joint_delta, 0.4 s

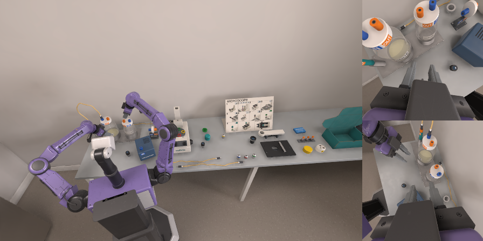R joints 168 23 36 82 8 -80 -19, 523 -110 376, 38 41 -83, 89 -41 21, 34. L joints 137 37 62 97 -40 -67 10, 561 76 211, 39 -38 -84, -84 -53 -14, 34. Torso joints 571. Base. Camera -529 -235 1185, 71 -19 -68, -32 -95 -6

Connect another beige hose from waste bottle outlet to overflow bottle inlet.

R479630593588407261593500 L530340523418672295558500 B500500500
